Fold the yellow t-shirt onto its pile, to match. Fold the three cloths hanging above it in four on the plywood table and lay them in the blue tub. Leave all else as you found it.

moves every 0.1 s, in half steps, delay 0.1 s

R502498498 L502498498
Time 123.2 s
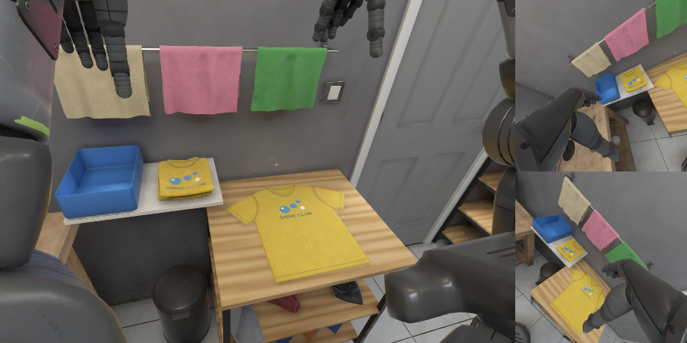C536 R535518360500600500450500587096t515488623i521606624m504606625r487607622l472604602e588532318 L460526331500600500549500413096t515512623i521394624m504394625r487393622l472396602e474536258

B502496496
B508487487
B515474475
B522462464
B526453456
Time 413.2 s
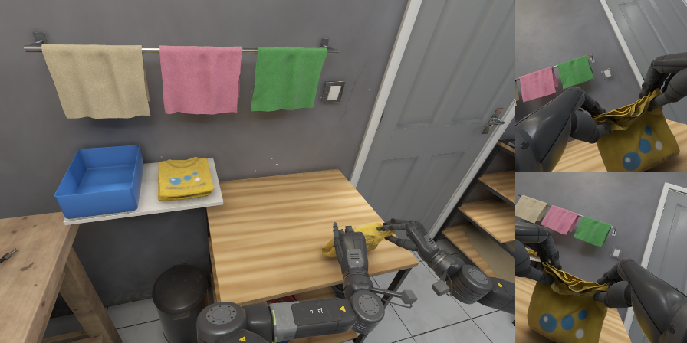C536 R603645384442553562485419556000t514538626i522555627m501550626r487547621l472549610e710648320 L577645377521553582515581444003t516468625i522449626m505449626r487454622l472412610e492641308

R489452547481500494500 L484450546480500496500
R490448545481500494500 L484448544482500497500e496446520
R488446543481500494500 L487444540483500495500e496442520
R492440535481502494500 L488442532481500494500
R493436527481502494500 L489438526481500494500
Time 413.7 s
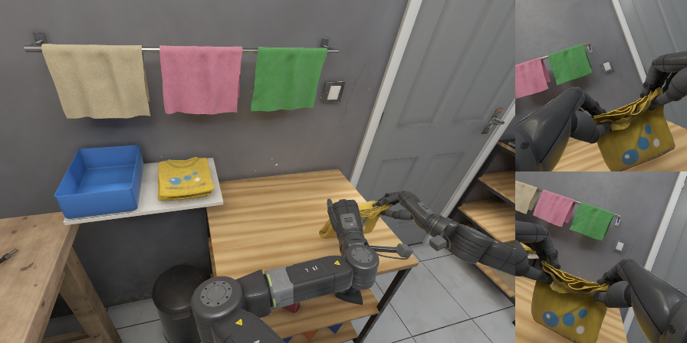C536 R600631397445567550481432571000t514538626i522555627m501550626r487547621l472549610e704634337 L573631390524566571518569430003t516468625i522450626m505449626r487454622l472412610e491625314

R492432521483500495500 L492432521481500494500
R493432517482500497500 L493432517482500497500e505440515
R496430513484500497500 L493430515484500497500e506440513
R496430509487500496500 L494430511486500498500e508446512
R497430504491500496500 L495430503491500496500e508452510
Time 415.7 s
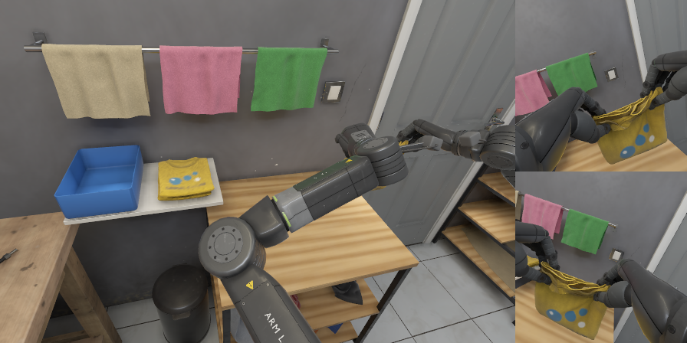C536 R598587403449579534478450584000t514538626i522554627m502549626r487547621l472549610e691607352 L571587396528579555521550416003t516468625i522450626m505449626r487454622l472412610e497595320

R499496496
hold
L499498496
hold
hold
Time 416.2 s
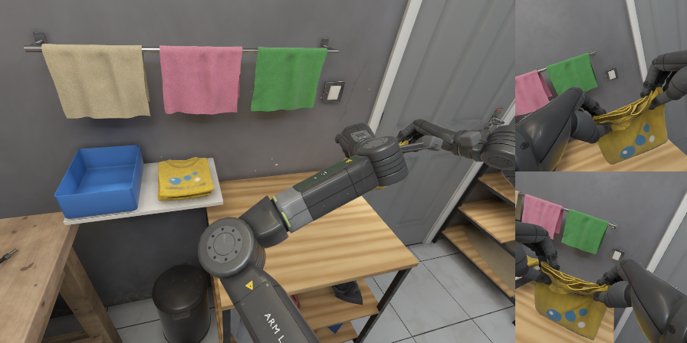C536 R598587403449579534478450584000t514538626i522554627m502549626r487547621l472549610e691607352 L571586396528579555521550416003t516468625i522450626m505449626r487454622l472412610e497595320

hold
hold
hold
hold
hold
hold
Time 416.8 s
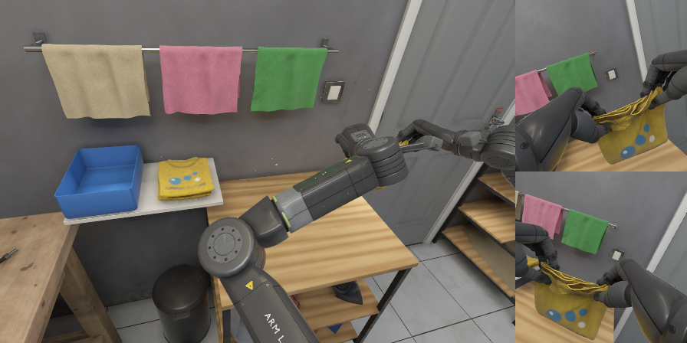C536 R598587403449579534478450584000t514538626i522554627m502549626r487547621l472549610e691607352 L571587396528579555521550416003t516468625i522450626m505449626r487454622l472412610e497595320

hold
hold
B501502500
B503507500
B506516500
B509525500
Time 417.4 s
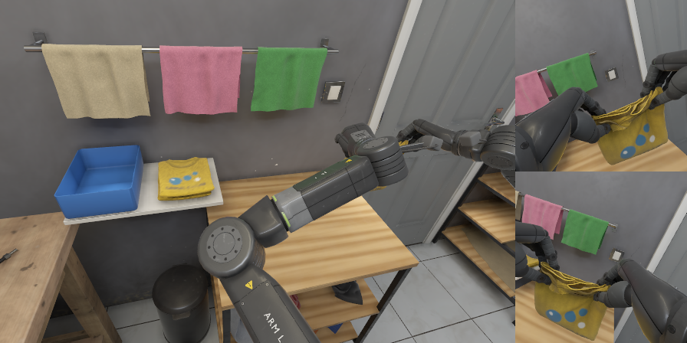C536 R597587403449579534478450584000t514538626i522554627m502550626r487547621l472549610e688607353 L570586396528579555521550416003t516468625i522450626m505449626r487454622l472412610e493595320

B512534500
B515541500
B518548500
B520554501
B522559501
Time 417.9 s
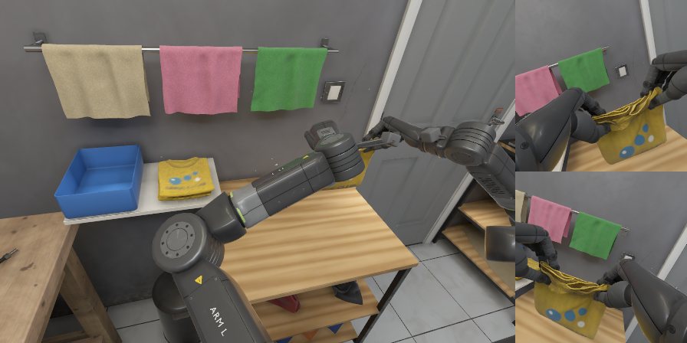C536 R574587405449579534478450584000t514538626i522554627m502549626r487547621l472549610e663607355 L547586398528579555521550416003t516468625i522450626m505449626r487454622l472412610e469595322

B523562500
B524565500
B525566500
B524565501
B524564501
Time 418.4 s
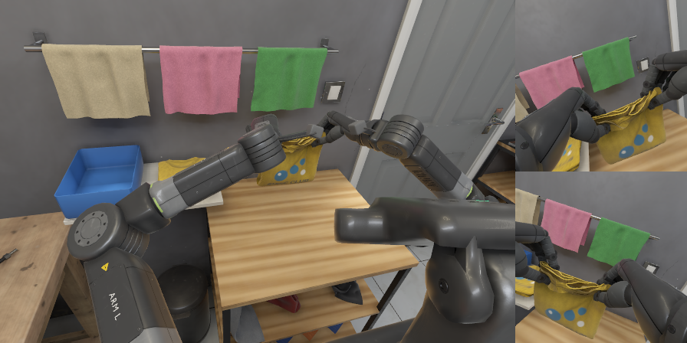C536 R541587409449579534478450584000t514538626i522554627m502549626r487547621l472549610e635607358 L514587401528579555521550416003t516468625i522450626m505449626r487454622l472412610e440595325

B522561500
B521557500
B519552500
B517546500
B515539500
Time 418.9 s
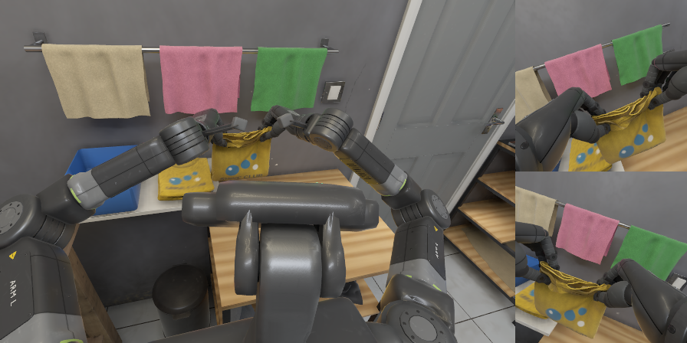C536 R504587412450579534478450584000t514538626i522554627m502549626r487547621l472549610e596607362 L477586405528579555522550416003t516468625i522450626m505449626r487454622l472412610e401594329

B512532500
B509523501
B505514500
hold
hold
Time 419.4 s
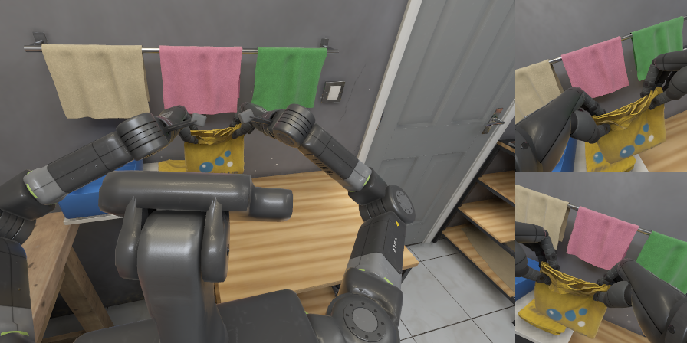C536 R490587414450579534478450584000t514538626i522554627m502549626r487547621l472549610e584607364 L463587407528579555522550416003t516468625i522450626m505449626r487454622l472412610e390594330

hold
hold
hold
hold
hold
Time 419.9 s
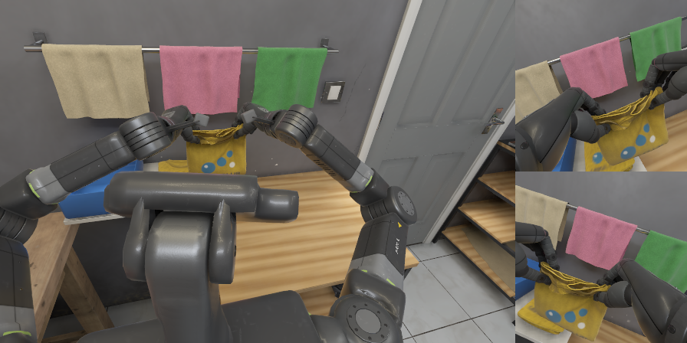C536 R491587414449579534478450584000t514538626i522554627m502549626r487547621l472549610e584607363 L464586407528579555521550416003t516468625i522450626m505449626r487454622l472412610e390595330

hold
hold
hold
R498498498 L498498498
R492498497 L492498497
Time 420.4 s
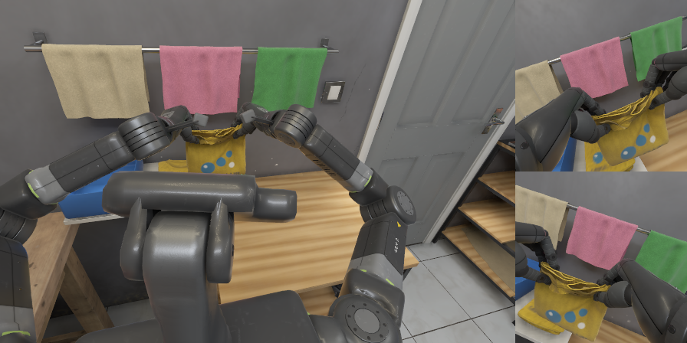C536 R491587414449579534478450584000t514538626i522554627m502549626r487547621l472549610e584607363 L464586406528579555521550416003t516468625i522450626m505449626r487454622l472412610e390595330

R485498495 L485498495
R472498495 L470498495
R460500495 L458502494
R450504493 L450504495498500500500
R448506495498500500500 L448506497
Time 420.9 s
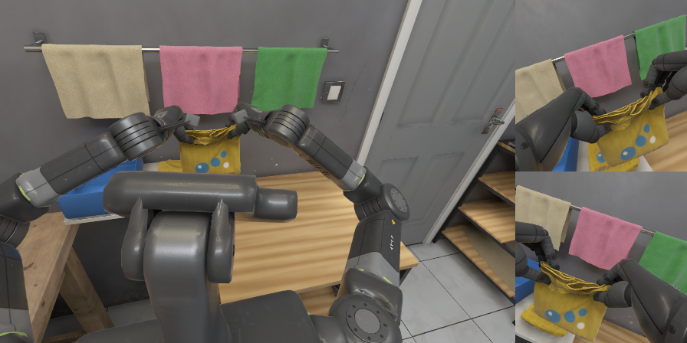C536 R485587413449579534478450584000t514538626i522554627m502549626r487547621l472549610e578606367 L458587406528579555521550416003t516468625i522450626m505449626r487454622l472412610e384597327

R452510497 L450510497498500500500
R453514500498500500500 L453514500496500499500
R455516500498502500500 L455516502
R457520502496500499500 L457520504496500499500e474512475
R462526505496500499500 L462526505496500497500
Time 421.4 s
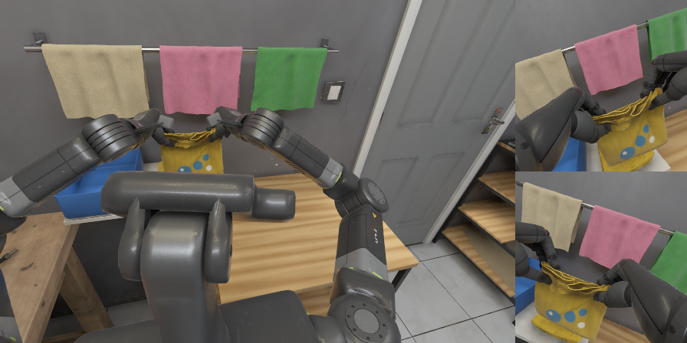C536 R473591414450580533478452585000t514538626i522554627m502549626r487547621l472549610e570607370 L446590407528580553522548415003t516468625i522450626m505449626r487454622l472412610e378600322

R468532506496500499500 L466532506496500499500
R476536510494500499500 L474538509494500499500
R483536517494500499500 L483536517494500499500
R489530526496500497500e489508502 L487532526494500499500
R489526537496500497500e489504502 L490524535496500499500
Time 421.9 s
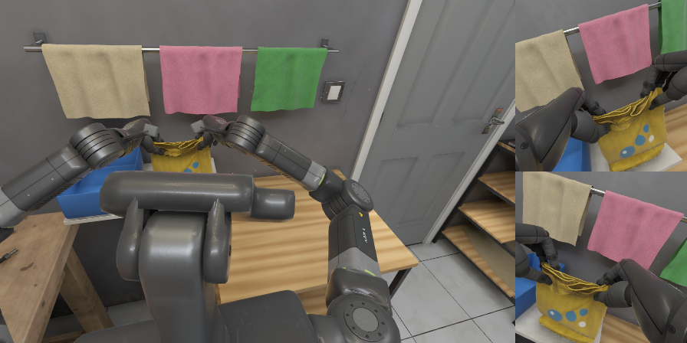C536 R465600417451582528478456587000t514538626i522554627m502549626r487547621l472549610e563611372 L438601410529582549522544413003t516468625i522450626m505449626r487454622l472412610e375606318

R491520541496500499500 L489520541496500499500
R491520541496500499500 L489520541496500499500
R491520539494500499500 L491520539494500499500
R491522537494500499500 L491522539494498499500
R491524537494500499500 L491524537494500499500
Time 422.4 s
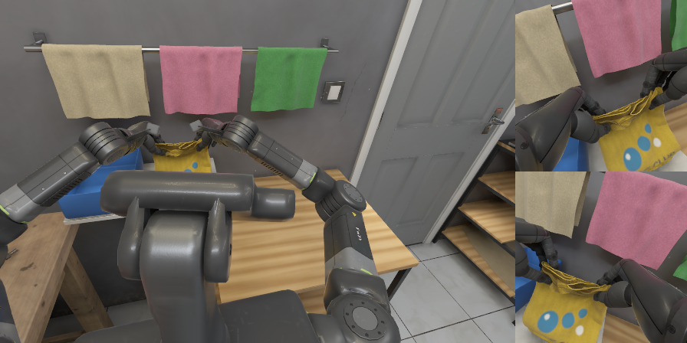C536 R462607428452584524477461589000t514538626i522554627m502549626r487547621l472549610e558612373 L435607421530584545523539411003t516468625i522450626m505449626r487454622l472412610e379608323

R491528537494502499500 L490528535494500499500
R491528537494502499500 L490528535494500497500e516504515
R492530535494500499500 L490530535494500497500e516502515
R492530533494500499500 L492528535494500499500
R494530533496500499500 L492530535494498499500
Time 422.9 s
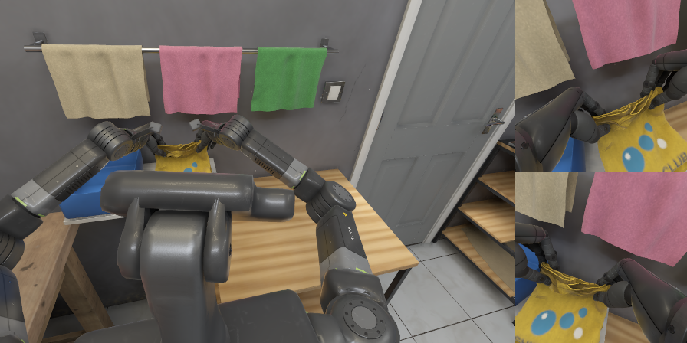C536 R460614437453586520476466591000t514538626i522554627m502549626r487547621l472549610e554614373 L433614430532586540523534409003t516468625i522450626m505449626r487454622l472412610e382609326

R492530533496500499500 L492530533494498499500
R492532533494500497500 L490532531494500499500
R493530529494500497500 L493530527496500499500
R496522522496500499500 L494522521496500499500
R498514512 L498514514
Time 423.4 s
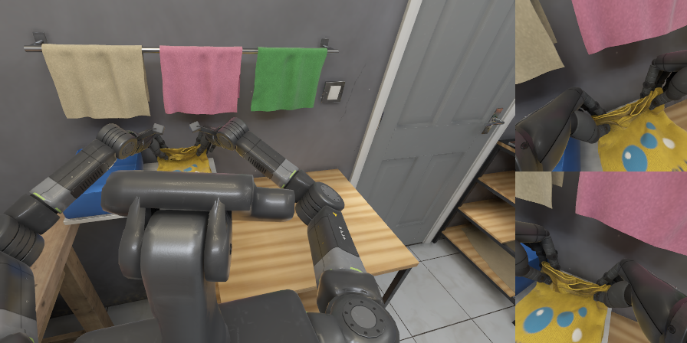C536 R457624447454588515476472593000t514539626i522554627m502549626r487547621l472549610e546615374 L430624439533588535524528407003t516468625i522450626m505449626r487454622l472412610e389611331

hold
hold
L501496496
hold
hold
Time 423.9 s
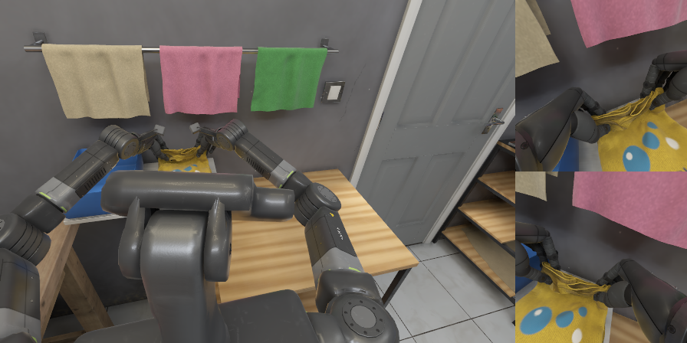C536 R457625448454588515476472593000t514539626i522554627m502549626r487547621l472549610e546616374 L430625441533588535524528407003t516468625i522450626m505449626r487454622l472412610e389611331

hold
R502498500 L502498498
hold
R502496498 L502496498
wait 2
R502498498
R502500500 L500500500
R502504502 L502504502
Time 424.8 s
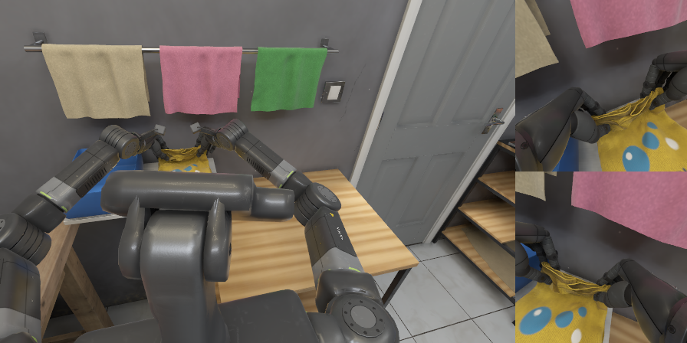C536 R457625448454588515476472593000t514539626i522554627m502549626r487547621l472549610e546616374 L430625441533588535524528407003t516468625i522450626m505449626r487454622l472412610e390611331

R499506504498500500500 L501506504
R499506506 L499506506498500500500
R497506506e492494501 L499508506
R499506506 L499506504
R499506504 L499506504
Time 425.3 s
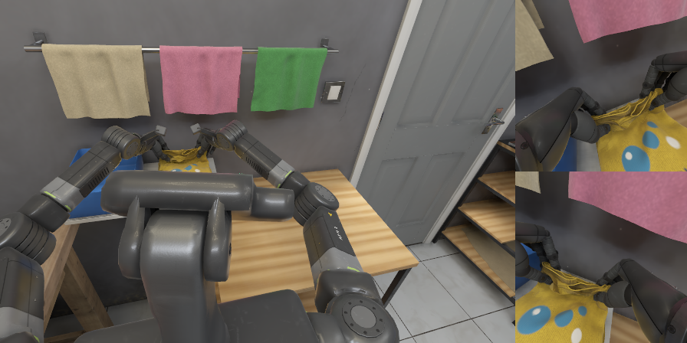C536 R457628450454588514476473593000t514539626i522554627m502549626r487547621l472549610e544615374 L430628443533588534524527407003t516468625i522450626m505449626r487454622l472412610e391612332

R499506504 L499506506
R499508506498500498500 L499508506
R499506506 L499506506498500500500
R499506506 L499506506
R499506504 L499504504
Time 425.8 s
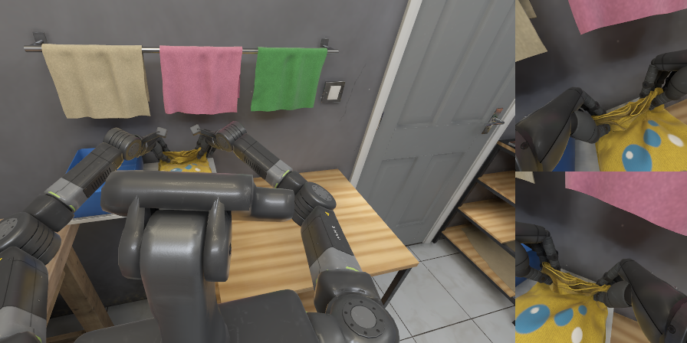C536 R456630452455588513475474593000t514539626i522554627m502549626r487547621l472549610e543615374 L429630445533588533524526406003t516468625i522450626m505449626r487454622l472412610e393612333

R499508504 L499506504
R499506506 L499506504
R499508506498500500500 L499508506
R499508506 L499508506498500500500
R499508506 L499508506
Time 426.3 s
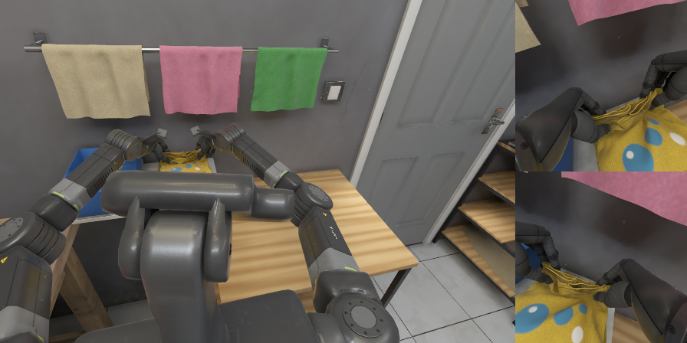C536 R456632454455589512475475594000t514539626i522555627m502550626r487547621l472549610e541616373 L429632447533588533524526406003t516468625i522450626m505449626r487454622l472412610e394613334

R499508506500502500500 L499506506
R499508504 L499508504
R499508504498500500500 L499508504498500500500
hold
hold
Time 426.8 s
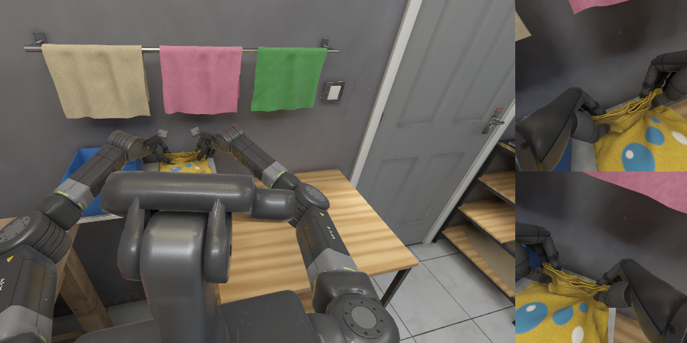C536 R455634455455589511476476594000t514539626i522555627m501550626r487547621l472549610e539616373 L429634449534589532524524406003t516468625i522450626m505449626r487454622l472412610e397613336

hold
Rt505535484i497479491
R502502502t504526489i498488495m503495496r500505501l499504500 L498500500t502476491i498511495m499504497r500496500l500501500
R499502504t502504496i499501498m501508499r500510501l498515501 L497500504t500493497i499495500m499491500r499486501l500508501
R499500508t501485499i500512499m502514499r499519500l500518500 L497500506t499507499i499483500m499485500r499477501l502515500
R499498508t500481499i499514499m501515499r500514500l501517500 L499500508502500500500t499511500i499482499m500481500r500481500l502514499
R499496508502500500500t500481500i499513498m502514499r501508499 L499496508t499513501i498484499m500487499r500489499
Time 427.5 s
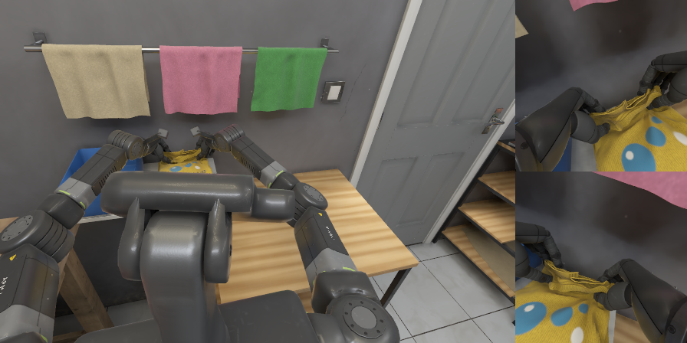C536 R455635457455589511476476594012t515534624i522563626m503560625r487561622l471565610e536615373 L428635450534589531524524406016t516469624i522439626m504438626r487437623l473425612e398613337

R497494506504500501500t500487499i499509498m502513499r501507500l501506499 L499496508t499509500i499493499m500494499r501495499l498498499
R499496508t500491499i500502499m501510499 L499496508502500500500t499507500i500499500m500500499l499497499
R499498508504500501500i500499500m501508500 L499498508504500501500m500501500
R499498508t500505500i500500501m499501500r500500499l500499500 L499498508t499502500i500499500m500499500r500501500l500501500
R497498508t500518498i500496499m499495500r500499500 L499498508t500493500i500501500m500501500r500504500l500504500
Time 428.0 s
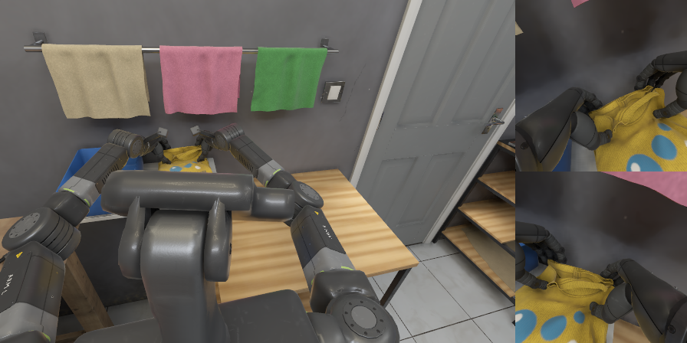C536 R454634460455588513476474593042t516517623i521573625m505576624r488570622l472573609e534615373 L427634453534588533524526406037t515481624i521429625m504429625r488429621l473427609e401613338

R497498508504500501500t501529494i500490498m499490499 L499498508504498501500t501486498i500504499m500502499
R499498508t502529492i500488497m500491499 L496498509t501480496i500507499m500504499
R499498508504500501500t502516495m500494499r500498500l500499500 L499498508504500501500i500507498m500504499r500502500l500502500
R497494508t500503500i500497500m500496500r500496500l500496500 L501496508504500501500t500494499i500503500r500502500l500502500
R499496508504500503500t499496503i500499501m500499501r500496500l500495500 L499496506504500501500t499502501m500501500r500503500l500503500
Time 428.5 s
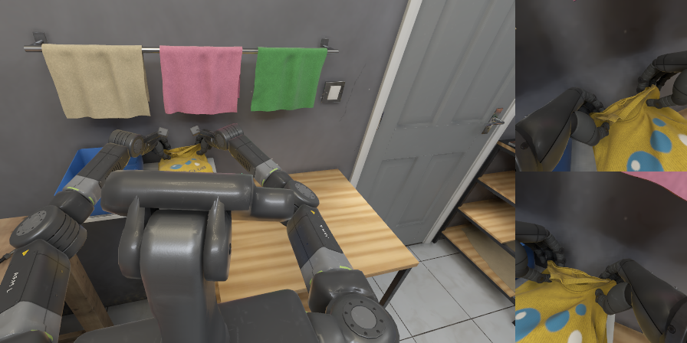C536 R453634463454588515476472593005t517545619i521565623m504566623r488568622l472571609e530614373 L427634456533588535524528407013t516462621i521436624m504433624r488433621l472431609e404612339

R499496506t499494503i500500501r500496500 L497496506504500503500t499505502i500498501r500503500l500503500
R499498504504500501500t499494503i500501501r500497500l500497500 L497496506504500501500t499505502m500501501r500503500l500503500
R499498504t499495502m500499501r500497500l500497500 L501498504t500505502
Rt500495502 L500498500502500500500
Rr500498500l500498500 Lr500501500l500501500
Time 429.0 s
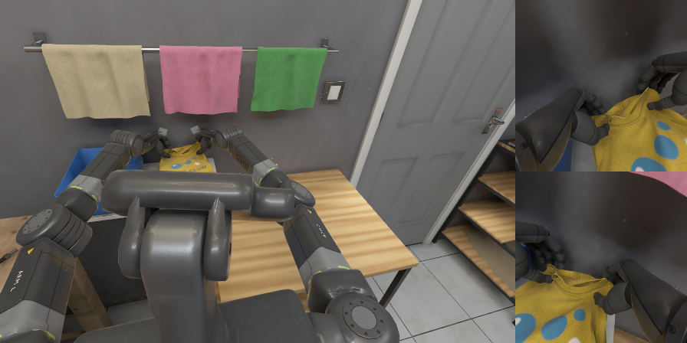C536 R453634465454587517476469592013t515538623i521566625m504565625r488563622l472565609e529613372 L426634458533587537524531408019t515468623i521434625m504434625r488437621l472435609e405612340

Rt500497501m500499500r500498500 L501498496r500501500l500501500
Rl500499500 Lt499501500
Rl500499500
Lt499502500
Rt500498500
R501496494i500501500 L501498494
hold
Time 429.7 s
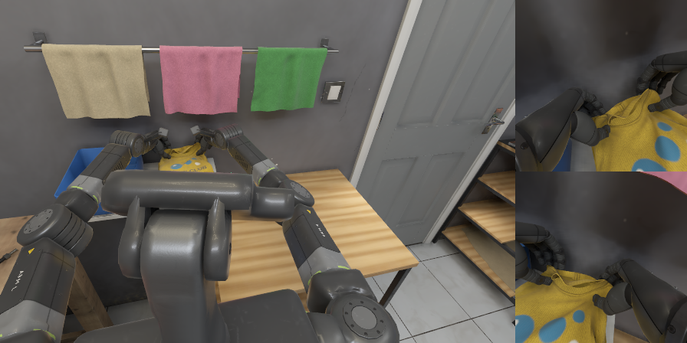C536 R453634465454587517476469592016t516534624i521566625m504564625r488561622l472562609e528613372 L426634458532587538524531408021t515471624i521434625m504434625r488438621l472436609e406612340

hold
hold
R502490498506500501500 L500488498504500501500
R502480498511500504500 L498478498509500504500
R504468499517500505500 L498466498517500505500
R505460497521500506500 L499458496523500506500e474500487
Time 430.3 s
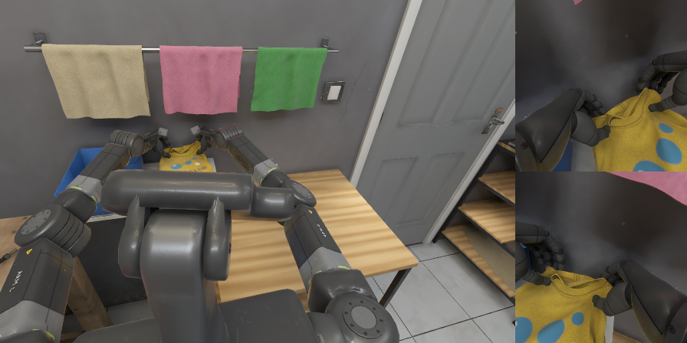C536 R453632465452585521476464590018t515532624i521567625m504564625r488561622l472562609e532614373 L426632458531586541523535409022t515471624i521434625m504434625r488438621l472436609e403613339

R503454494525500507500 L501456494525500507500e472498487
R502454488525500507500t500494500m500503500r500507500l500507500 L502454488526500505500t500504501i500497501m500497501r500492500l500492500
R503458482517500505500t500491500i500503500m500506500r500509500l500509500 L505460483518500503500t500506501i500496501m500495501r500491500l500491500
R506462477m500506500r500509500l500509500e526494503 L507462475m500496500
R510470467 L510468467
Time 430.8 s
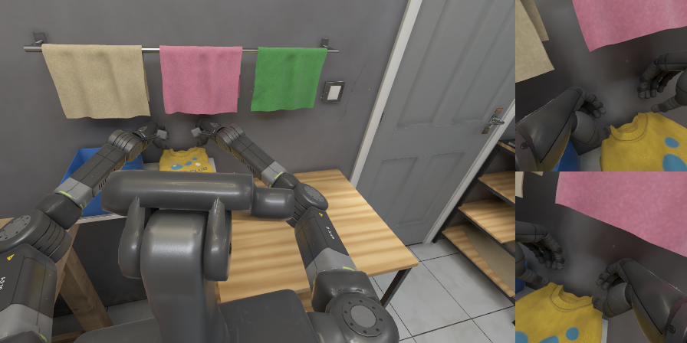C536 R454621464449578537479447582027t515526624i521568625m504568625r488568622l472570609e540616373 L426621457527578557522553418029t515475625i521431626m504431626r488431621l472429609e395613335

R511474461500500500500 L511474461
R512480457 L512482457
R510484455t500499501 L512484457
R510492455 L512490455
R512494455 L512494455
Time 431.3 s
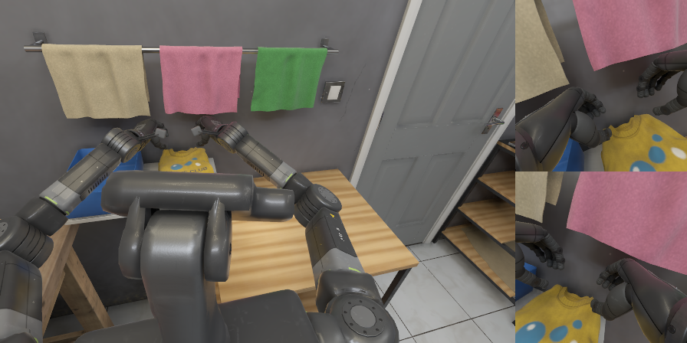C536 R456616454449577537479447582032t515523624i521570625m504570625r488571622l472573609e549618373 L429615447527577557522553418032t515477625i521430626m504430625r488429621l472428609e388614330

R512496455496500499500 L510498455498502500500
R512496455494500499500 L512496455494502499500
R512496457491500496500 L512496455490500498500e484490487
R512496457489498496500 L512498457486500498500
R512496457485498495500 L512496457485500495500
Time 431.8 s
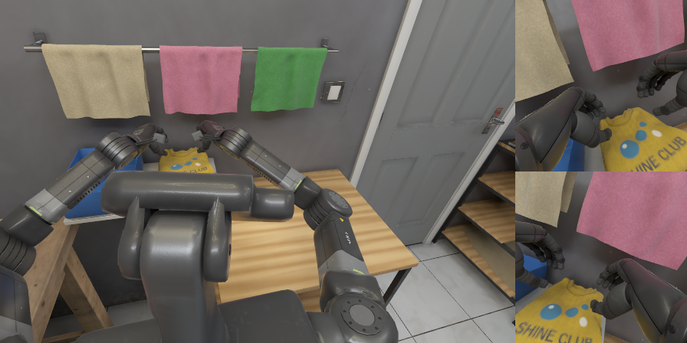C536 R459615443450580533478451585032t515523625i521570625m504570625r488571622l472573609e555619372 L431615435528580553522549416032t515477625i521430626m504430625r488429621l472428609e382614325

R510498457482500497500 L512498457485500495500
R508496465486500498500 L510496465486500498500
R507496475491500496500 L507498475488502498500
R504498487494500497500 L504496487
L501498494
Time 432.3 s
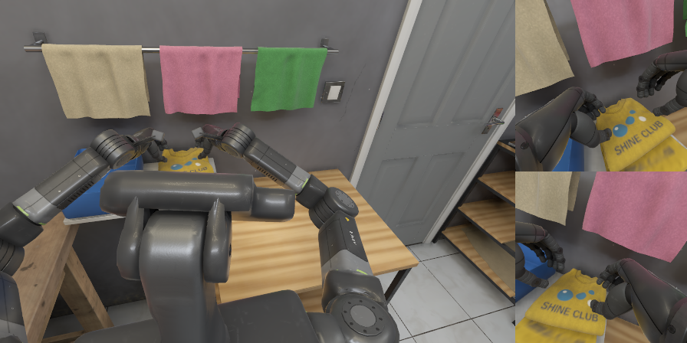C536 R461615434452584524477462589032t515523625i521570625m504570625r488571622l472573609e557617372 L434615427531585544523538410032t515477625i521430626m504430625r488429621l472428609e380612324

hold
hold
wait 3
R500496498 L500496500
hold
hold
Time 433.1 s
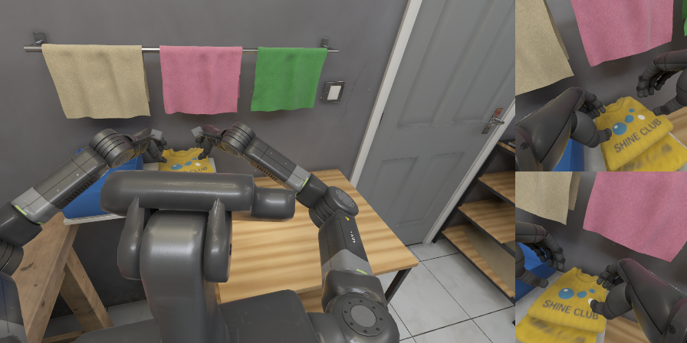C536 R461615434452585523477462590032t515523625i521570625m504570625r488571622l472573609e557617372 L434615427531585543523538410032t515477625i521430626m504430625r488429621l472428609e380612324

hold
R503506496504500503500t500495500i500506500m500506500r500506500l500506500e508504499 L505506493504498503500t500504500i500495500m500495500r500496500l500495500
R505514497507498505500t500494500i500507500r500507500l500507500 L509514485508498503500t500506500i500493500m500493500r500493500l500493500
R509524496513498506500m500505500 L514526480513498506500
R507530493515498507500r500502500 L514530478515498507500
R508538491515498507500 L516536479515500507500e492530486
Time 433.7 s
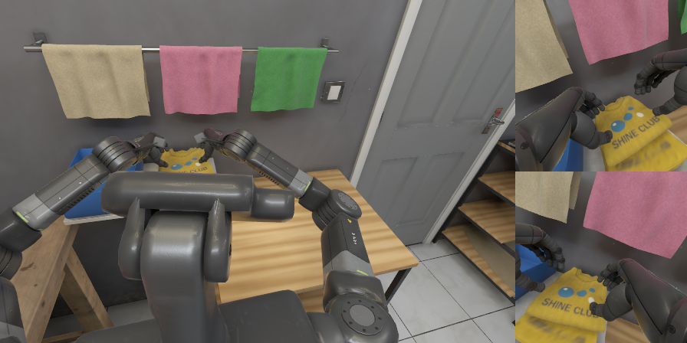C536 R462618434450582527477457587043t515518625i521576625m504576625r488577622l472579609e560620372 L435618425528583548523543413043t515482625i521424626m504424625r488423622l472421609e379615322

R506540491511498506500 L513538484511500506500e494528487
R505542493509500504500 L512542488509500504500e498530489
R501540492508500503500 L510542492506500501500
R501534494 L507532495504500501500
R501522496 L505522497
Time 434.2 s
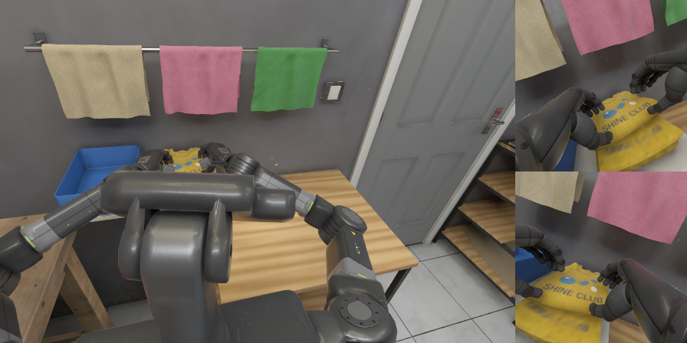C536 R463630432446576535479447582044t515517625i521577625m504577625r488577622l472579609e565632367 L438630422524579556521552417045t515483625i521423626m504423625r488422621l472421609e378624319

R500510498 L505512497
hold
L500498498
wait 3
R500500498 L500498498
R500502498 L500502498
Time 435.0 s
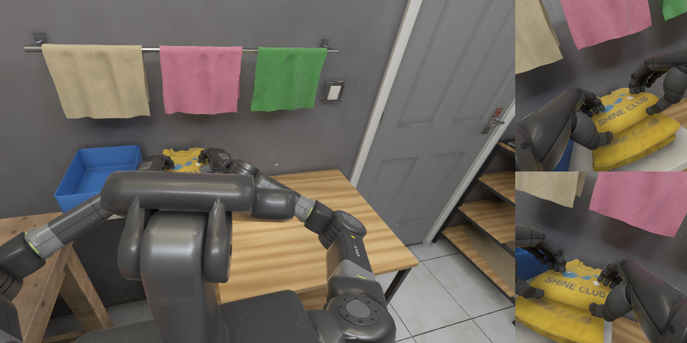C536 R463632432446576535479447582044t515517625i521577625m504577625r488577622l472579609e565633367 L438632422524579557521553418045t515483625i521423626m504423625r488422621l472421609e378626319

R500506498 L500506498
R502508498 L500510498
R502510498 L500510498
R500508498 L500508498
R500506498 L500506498
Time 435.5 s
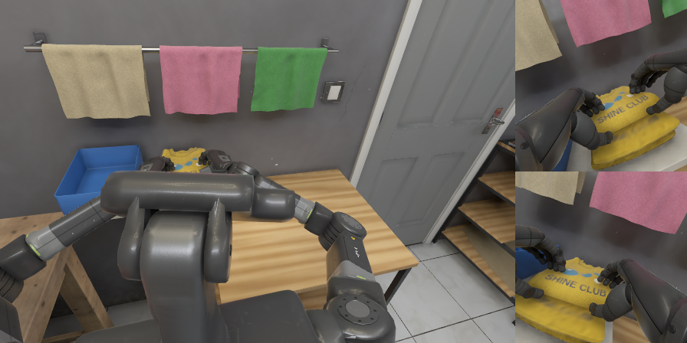C536 R463634432446576535479447582044t515518625i521577625m504577625r488577622l472579609e565634366 L438634422524579557521553418044t515482625i521423626m504423625r488422621l472421609e378627318

R500498498 L500498498t500502500
Rt499498500
hold
R500496498
hold
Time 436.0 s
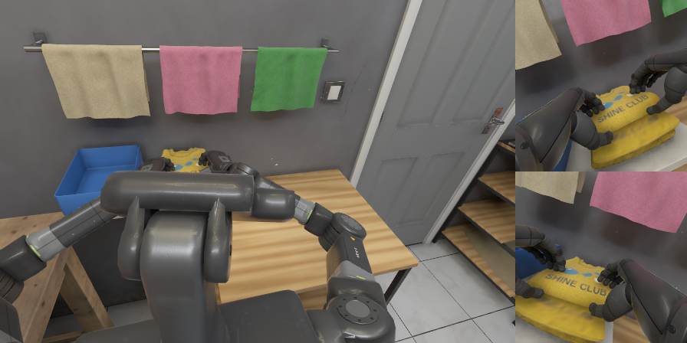C536 R463634432446576535479447582045t515517624i521577625m504577625r488577622l472579609e565634366 L438634422524579557521553418045t515483625i521423626m504423625r488422621l472421609e378627318

hold
R500498500t500502500i500498500m500498500r500498500l500498500 L500496500t500498500i500503500m500502500r500502500l500502500
R500498502t500505500i500496500m500495500r500495500l500495500 L500496502t500495500i500506500m500505500r500505500l500505500
R499498504i500496500r500495500l500495500 L499498504
Rt500505500i500496500m500495500r500495500l500495500 L499498504t500495500i500506500m500505500r500505500l500505500
R498498502t500504500i500496500m500495500r500495500l500495500 L499498504t500495500i500506500m500505500r500505500l500505500
R498498502t500504500i500496500m500495500r500495500l500495500 L500498502t500495500i500506500m500505500r500505500l500505500
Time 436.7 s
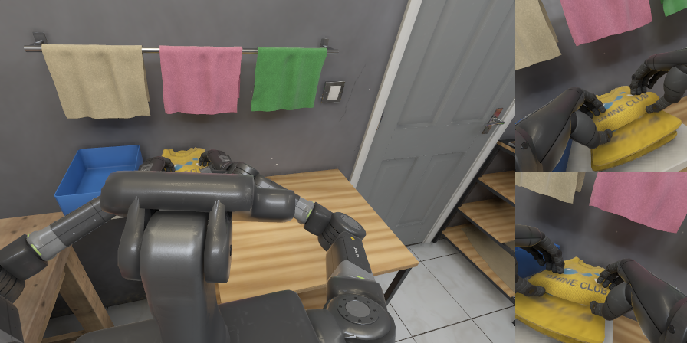C536 R463634433446576535479447582035t515522625i521572625m504571625r488572622l472573609e564634367 L438634423524579557521553418033t515478625i521430626m504429625r488428622l472427609e379627319

R500498502t500505500i500496500m500495500r500495500l500495500 Lt500495500i500506500m500505500r500505500l501505500
Rt499505500i500496500m500495500r500494500l500495500 L500500498t500495500i500506500m500505500r500505500l501505500
R500500498t499505500i500496500m500495500r500494500l500495500 Lt500495500i500506500m500505500r500505500l500505500
Rt499505500i500496500m500495500r500494500l500495500 L500500498t500495500i500507500m500505500r500505500l500505500
R500502498t500506500i500496501m500495500r500494500l500495500 Lt499494500i500507500m500505500r500505500l500505500
